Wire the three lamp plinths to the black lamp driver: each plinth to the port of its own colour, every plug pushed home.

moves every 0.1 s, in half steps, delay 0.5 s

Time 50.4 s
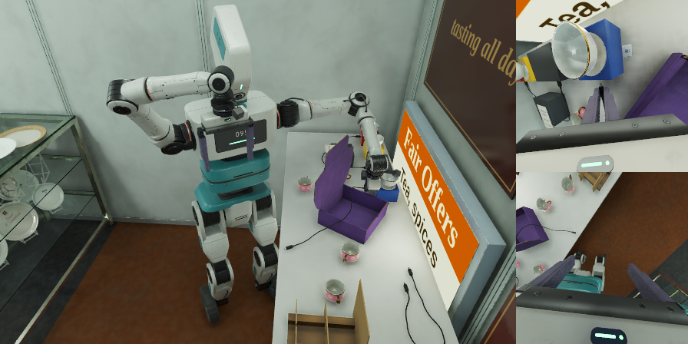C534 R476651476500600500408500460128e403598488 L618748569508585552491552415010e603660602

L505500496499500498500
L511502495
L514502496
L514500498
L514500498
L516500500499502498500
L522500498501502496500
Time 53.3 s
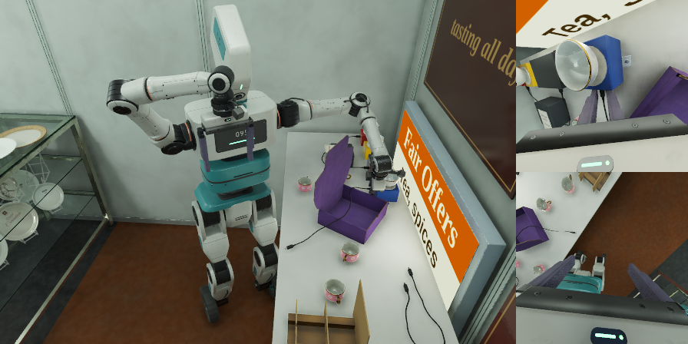C534 R476651476500600500408500460128e404598488 L623748568510585552492552415020e604659600

L493462475499496498500
L484444455492480488500
L471434439488460478500
L461436434487450475500
L454444432487448475512
L448454429487448475500
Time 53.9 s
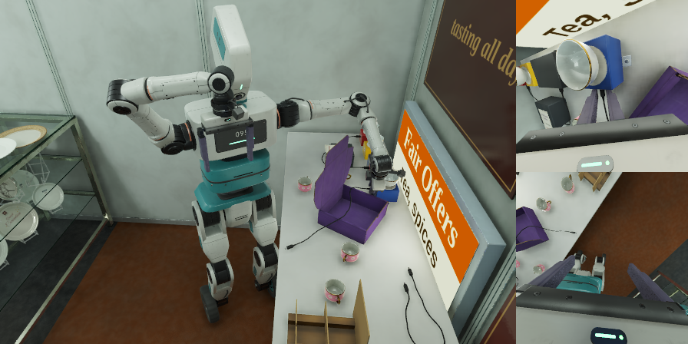C534 R476651476500600500408500460128e404598488 L623747567510585551492552415020e604659600

L445460428485446475500
L443464428485446477500
L441468429486446479500
L437472430488444478500
L436472432488444478500
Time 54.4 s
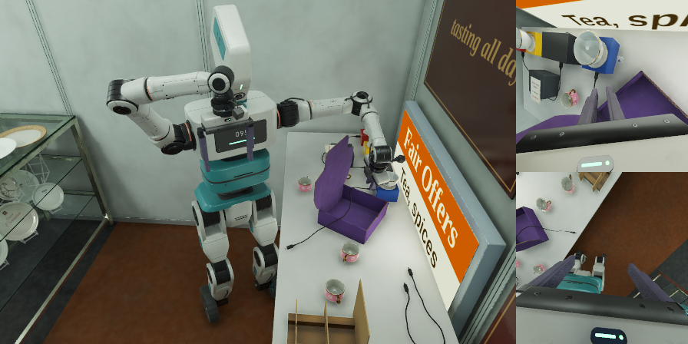C534 R476651476500600500408500460128e404598488 L615731552509588546532541414020e605655594

L435472435486444481500
L434472439487444483500e490476447
L432474442487444483500e485470444
L431474444487442483500
L428474449489442484500
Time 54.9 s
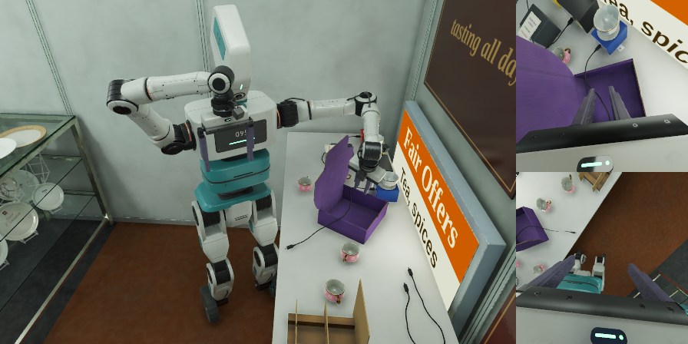C534 R476651476500600500408500460128e404598488 L598721532508592539577519439032e605650579

L427472452490442486500
L426474456490442486500
L424474458490442486500
L422478463491442488500e472470458
L420486466491442488500e471470460
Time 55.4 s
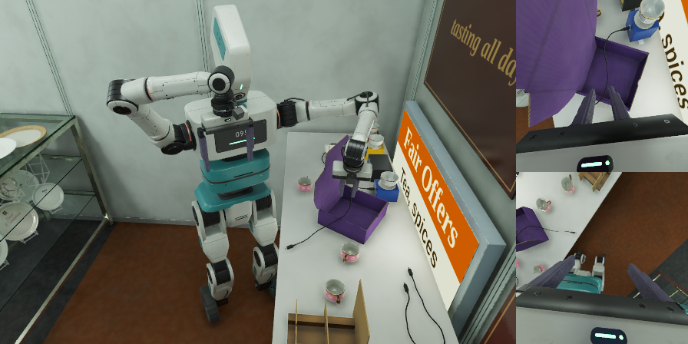C534 R476651476500600500408500460128e404598488 L580713515506595532599498487032e602643564

L421506470491440490500e470480458
L426524471491440490500
L435544474494440491500
L444558478494440491500
L454568482494440493500
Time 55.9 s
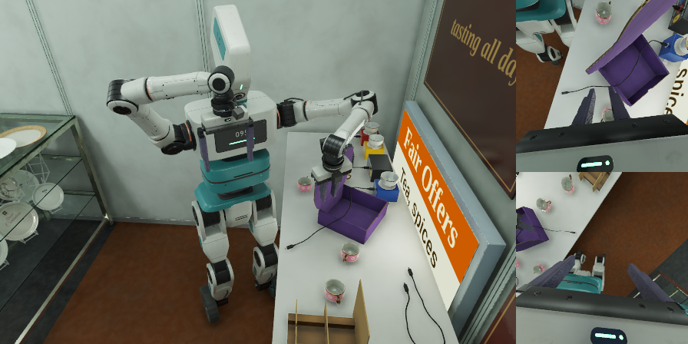C534 R476651476500600500408500460128e404598488 L559706503504597526590486541032e595636550

L460572484494440493500
L467574486494442493500
L472576487494442493500
L476578490495440495500
L479576491495440495500e488524478
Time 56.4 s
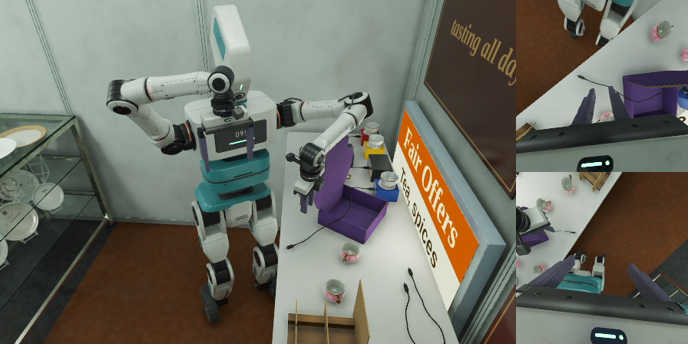C534 R476651476500600500408500460128e404598488 L539714495501598520552483584032e587634538

L481570493497444497500e486520479
L485562492497452497500
L490546494498464499500
L495530497498476499500
L498514499498488501500
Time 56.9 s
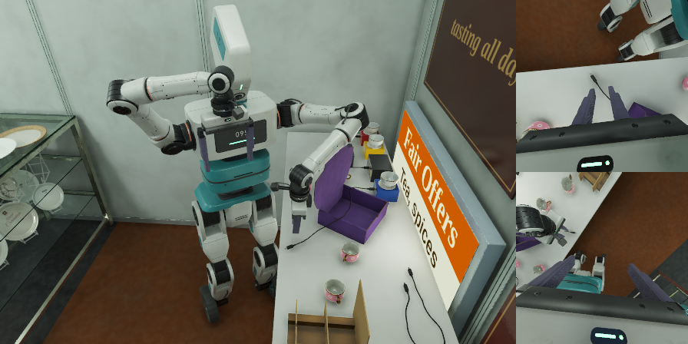C534 R476651476500600500408500460128e404598488 L530735492497599515498485599032e583641530

L498504501500496500500
L500500500
hold
hold
L499512498500508500490
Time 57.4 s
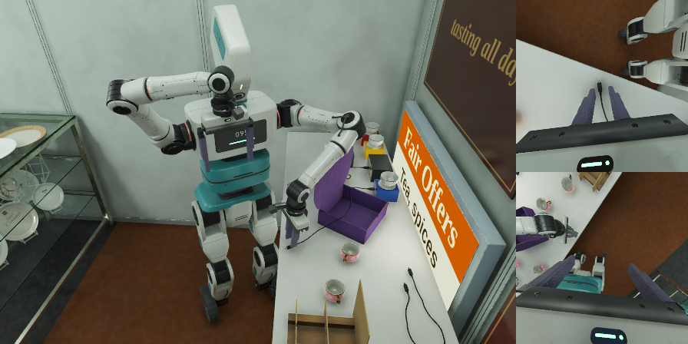C534 R476651476500600500408500460128e404598488 L527750490495599511459488590032e580646525

L498522494500514500500
L499526496500510500500
L500524500
L500516500
hold
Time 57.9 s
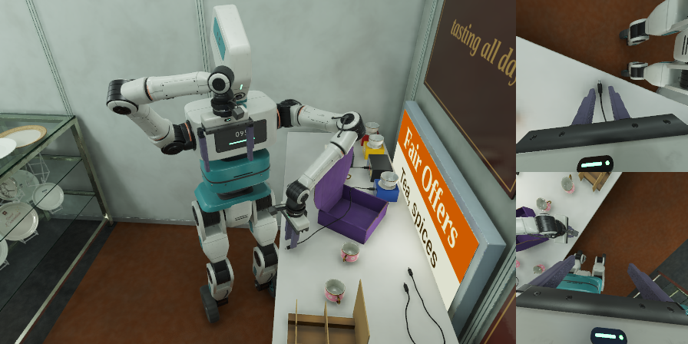C534 R476651476500600500408500460128e404598488 L527751490495599511458488590032e579646525

L500502500
L500502500500500500478
hold
hold
hold
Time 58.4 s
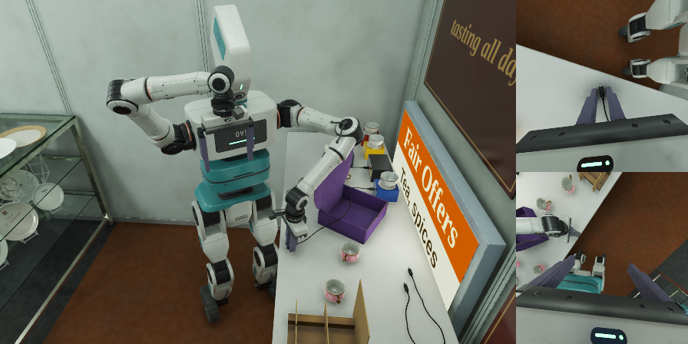C534 R476651476500600500408500460128e404598488 L527756489495599511463488592022e578650523

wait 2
L508482500
L516460498500502500500
L526432495498510501500
L536412494499516502500
L542402495499520502500
L543402497501522502500
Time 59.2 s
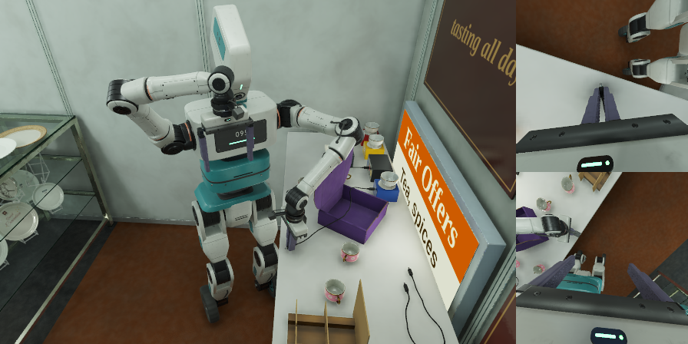C534 R476651476500600500408500460128e404598488 L527757489495599511463488592010e578650523

L543404497501522502500
L545406498498522501500
L549410499498522501500
L556412501501522502500
L568424506501520502500
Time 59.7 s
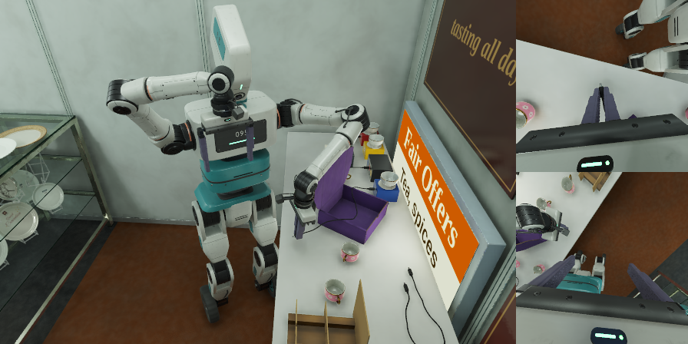C534 R476651476500600500408500460128e403598488 L534737488495599510473489596010e585640532

L580438513498520501500e522486552
L588448518498522501500e523492554
L591454521498522501500e522500550
L593456520498522501500e519504547
L593458520500522500500e515504539
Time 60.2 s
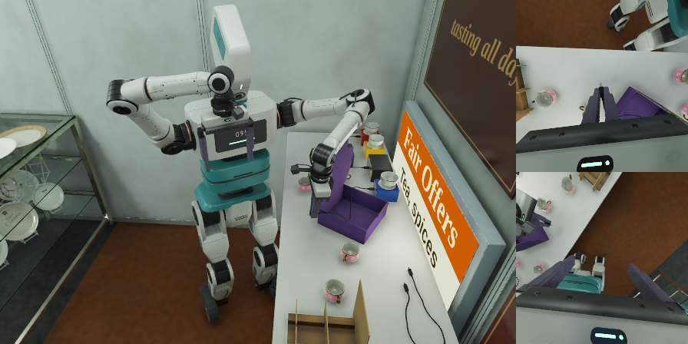C534 R476651476500600500408500460128e403598488 L548711488495599510495490599010e590632544

L584460519500520500500e511502532
L573464517500518500500
L558472513500514500500
L539482508500510500500
L519492503
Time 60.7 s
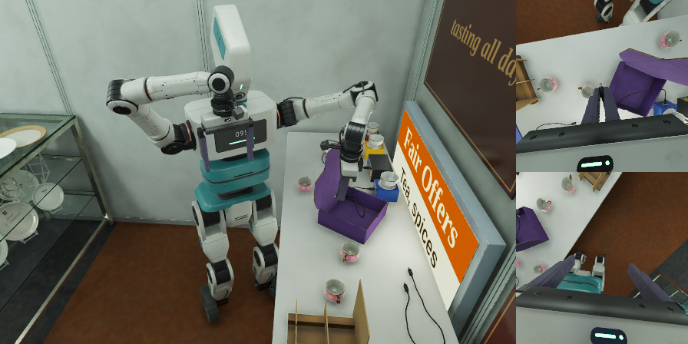C534 R476651476500600500408500460128e403598488 L572696493495600508515492599010e597631559

hold
hold
hold
B500500502
B500500511
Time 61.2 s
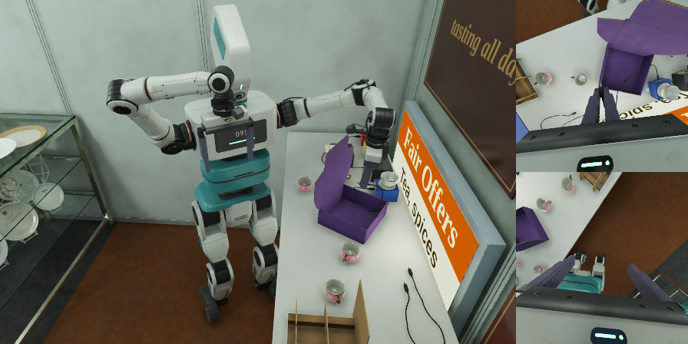C534 R476651476500600500408500460128e403598488 L590688497495599509530493595010e599632565

B500500526
R502500501 L501500504 B500500542
B500500555
B500500563
B500500565
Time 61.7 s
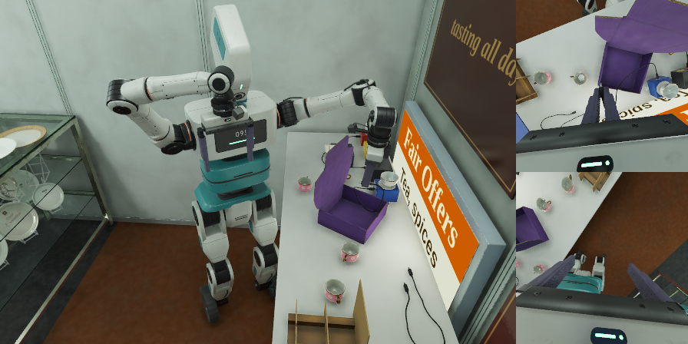C534 R476651476500600500409500460128e404598488 L591688497496599509530493595010e599632565

R500500500 L500500500 B500500561
B500500552
B500500539
B500500523
L499500498
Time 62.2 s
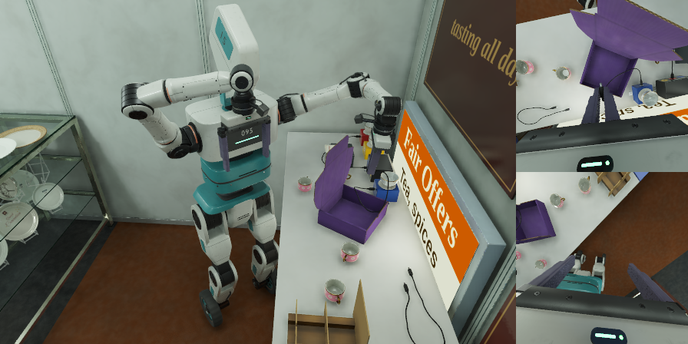C534 R492651479500600500417500445128e418598478 L601688519494600508513493599010e598632588

R497500497 L499500496
hold
hold
R501500502
hold
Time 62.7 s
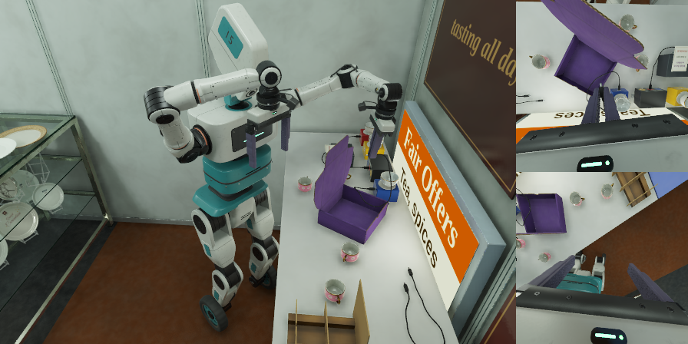C534 R508651485500600500428500431128e435598471 L608688543493600507496493600010e592632610

hold
hold
L503504512498512501500
L507510527498526501500
L510518545497542503500
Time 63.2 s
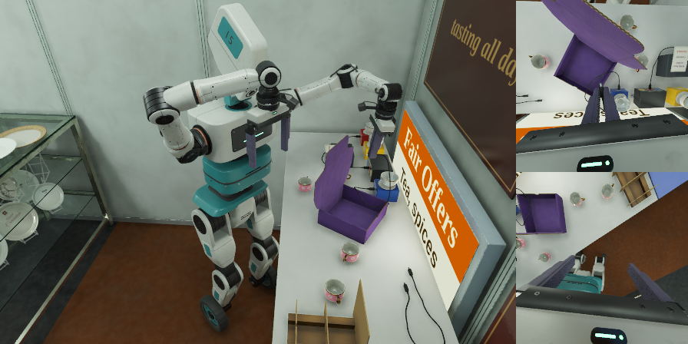C534 R507651485500600500427500431128e435598471 L608688543493599507496493600010e592632610

L513524556495556504500
L517528562495562504500
L517530562496562501500
L518534559496562501500
L520534557497562503500
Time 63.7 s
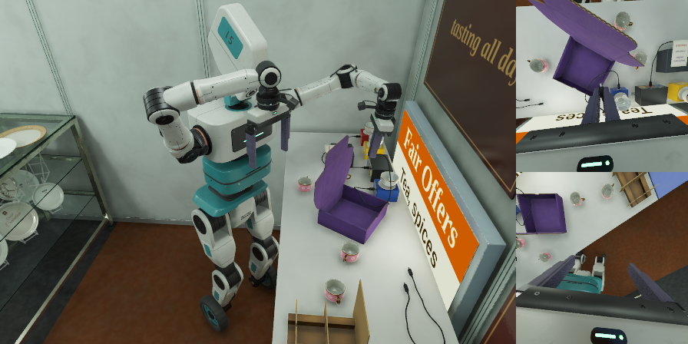C534 R507651485500600500428500431128e435598471 L608689546493600507506494600010e592633612

L520532557497562503500
L518530559496564501500
L515526562496564501500
L514522565496562501500
L512520565496562501500
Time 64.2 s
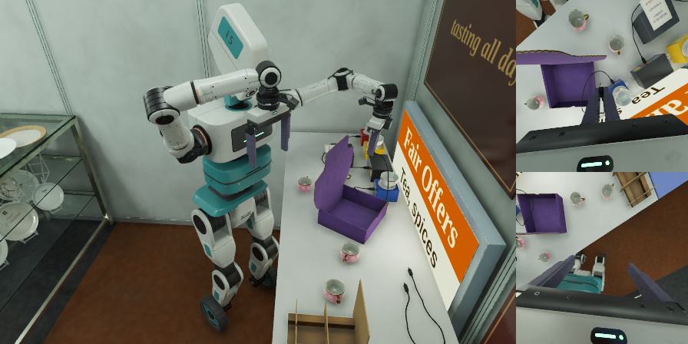C534 R507651485500600500428500431128e435598471 L613697562495600505559499581010e591642628

L509524564497564503500
L506532559497564503500
L506540554498562501500
L506546552498562501500
L505548550498564501500
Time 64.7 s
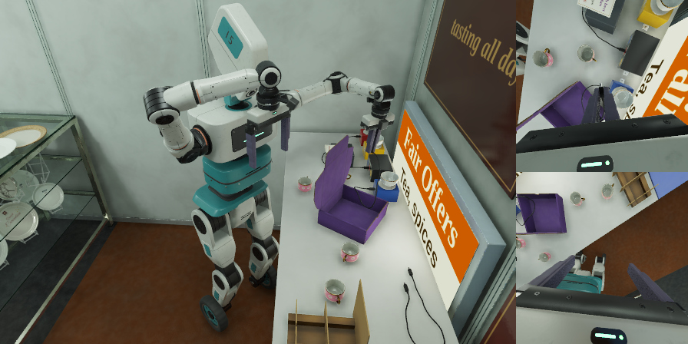C534 R507651485500600500428500431128e435598471 L617704579496600504594502534010e586651641

Re500500500 L507550548498564501500e469530531
L506552546496564501500
L506552544496562499500
L506554544498562499500
L505552542498564499500
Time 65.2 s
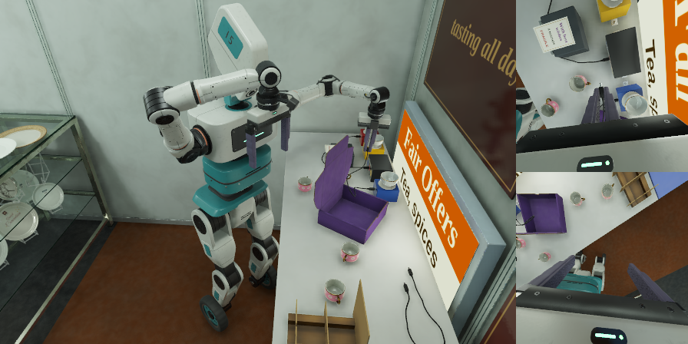C534 R507651485500600500428500431128e435598471 L619714595497600503597504475010e579659653

L506554544498564501500
L506554544500564500500e476514517
L507554542499562498500e477516515
L506550538498558499500
L505544534498552499500
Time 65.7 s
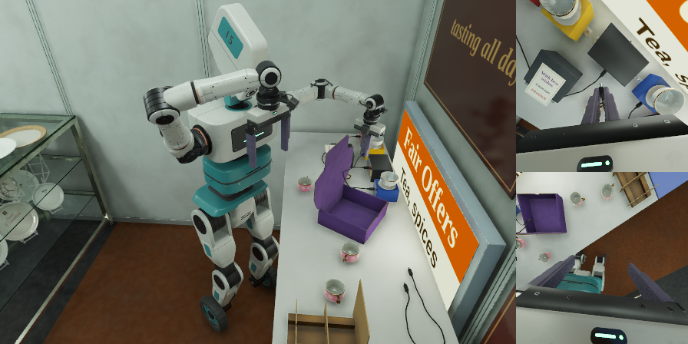C534 R507651485500600500428500431128e435598471 L621729607498600501565502424010e570666661

L503532526499538498500
L500522516499526498500
L500510508500514500500
L501502502
hold
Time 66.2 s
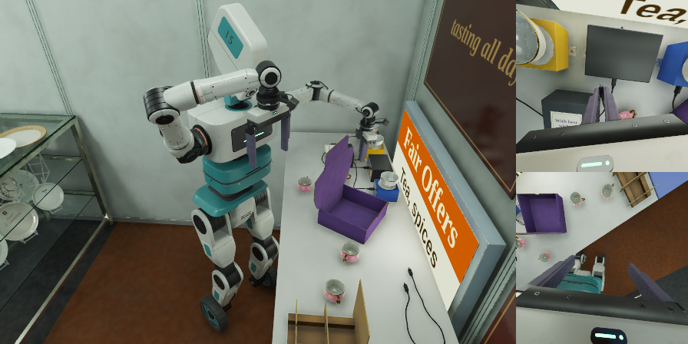C534 R507651485500600500428500431128e435598471 L623743619499600500512500401010e564670665

hold
hold
hold
hold
L507500496501500498500
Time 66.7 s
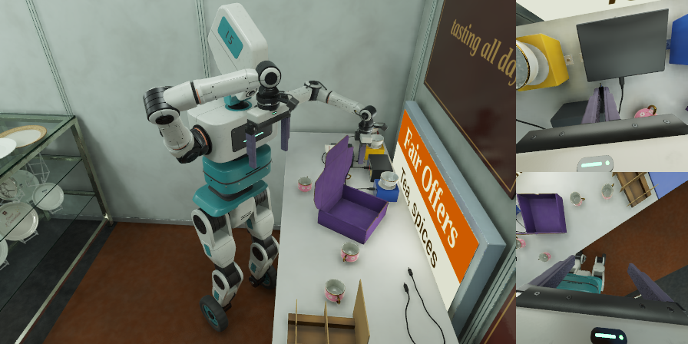C534 R507651485500600500427500431128e435598471 L623749623500600500490500400010e562670666

L515502494
L515502494
L512500497
L514500498
L518500499499500498500
L522500498499500496500
L529500498500500492500
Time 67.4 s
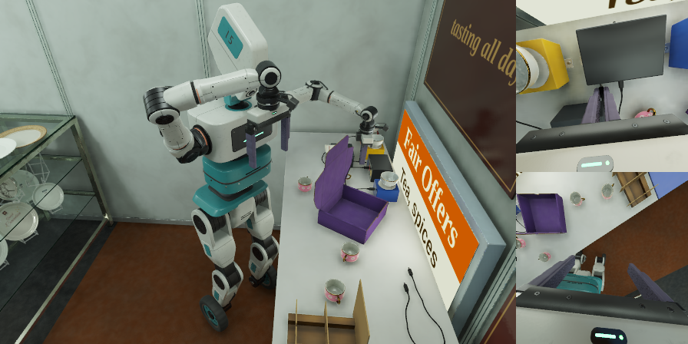C534 R507651485500600500428500431128e435598471 L625749622501600500490500400010e564669665

L532502497499500490500e503504497
L537502498499500488500e503506497
L534502497
L537502498499500488500
hold
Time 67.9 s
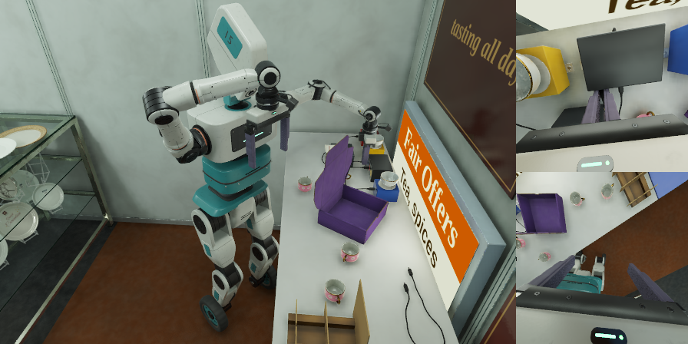C534 R507651485500600500428500431128e435598471 L628749622500600500490500400010e567668663

hold
L520502499498498494500
L506500500499498498500
L500500500500500500500
L498500501501500502510
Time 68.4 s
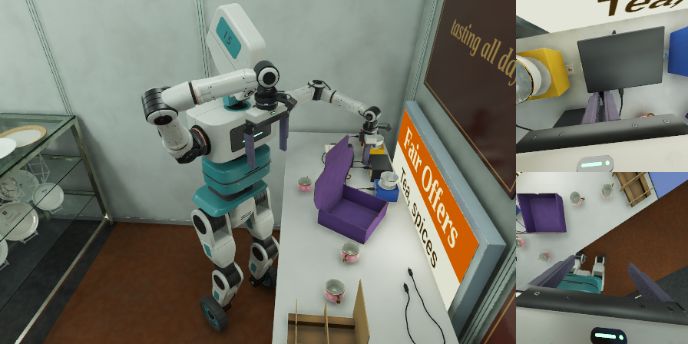C534 R506650485500600500428500431128e435598471 L629749622502600500490500401010e567668663

hold
L502500499500500500500
hold
L502500499
hold
hold
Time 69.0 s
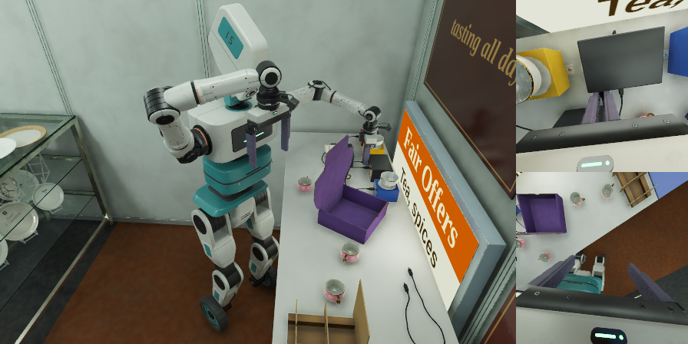C534 R507651485500600500427500431128e435598471 L629749622501600500490500400010e567668663

hold
hold
L490482509
L478466518499496498500
L471458524500476500500e464524520
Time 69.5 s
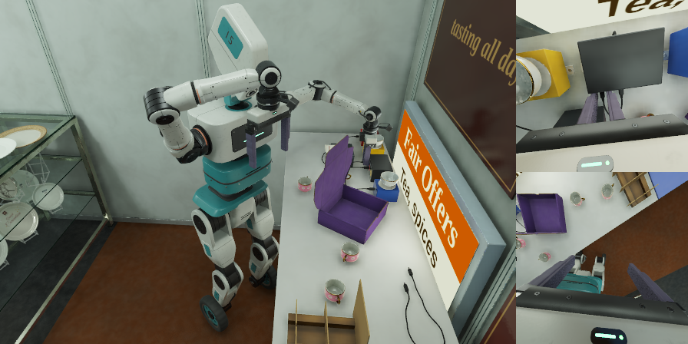C534 R507651485500600500428500431128e435598471 L629749622501600500490500400020e567668663

L470454527499454504500
L470454527499442504500
L469456529501440504512
L470456533502442506500e476512511
L470460535502442506500e478504510
L471462537502442506500e475482515
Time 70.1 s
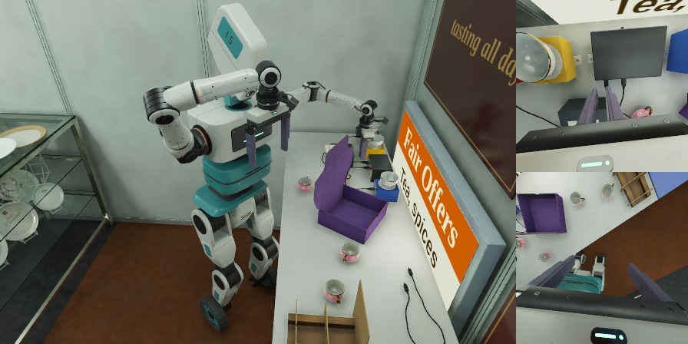C534 R507650485500600500428500431128e435598471 L624741626502600500503500400020e561671667

L471466539501442504500e474462518
L472470543503442503500e470456519
L474474549504442505500e466452520
L477478552504442505500e471458514
L477480552504442505500e470460512
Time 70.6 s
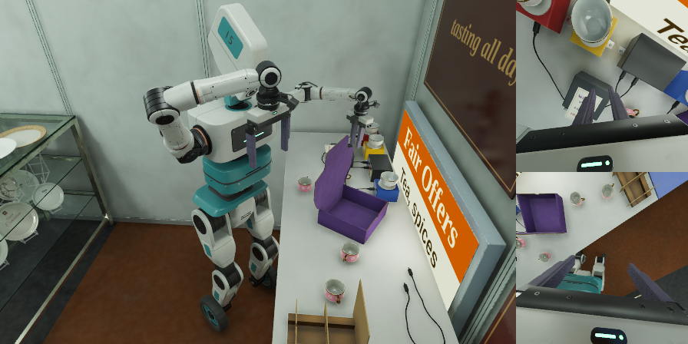C534 R507651485500600500428500431128e435598471 L616729635498600500556501417032e553674670

L477480552503440503500e468468513
Re499500498 L475482552505442503500e469470508
L474480551505442505500e469464506
L475480552505442505500e476478504
L477480552505442505500e474472503
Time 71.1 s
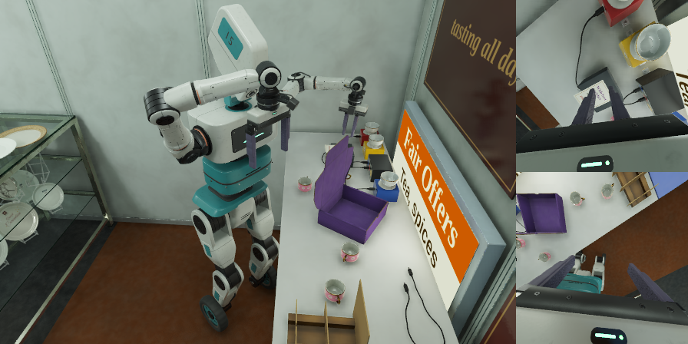C534 R507650485500600500428500431128e435599471 L608721648493600500591506460032e544663675

L477480552505442505500e475460501
L475480554507442504500e475470501
L475480552509442504500e480484501
L475480552507444504500
L477480552507444504500
